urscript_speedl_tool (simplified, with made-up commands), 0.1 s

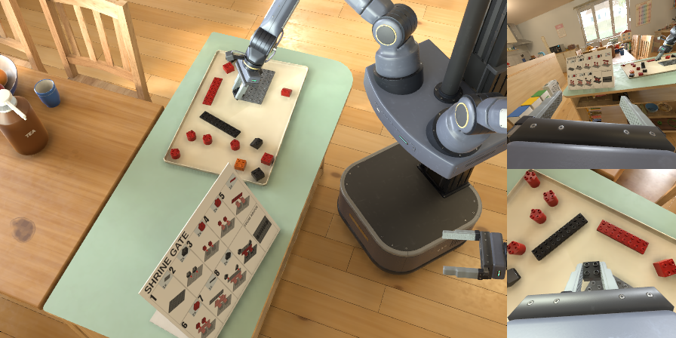R -156 1441 1280, -45 88 -14, -29 0 96, 31. L 378 1234 561, -97 16 18, 23 33 92, 110. Base. Camera 2220, -6 83 55, 100 7 0

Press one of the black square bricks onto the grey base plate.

right: speedl(in_tool([-0.094, 0.049, -0.030, -0.48, 0.36, 0.90]), a=5)
right: rq_move(254)
left: speedl(in_tool([0.000, 0.000, 0.000, 0.00, 0.00, 0.00]), a=5)
left: rq_move(0)
set_base([0.000, 0.000, 0.00])
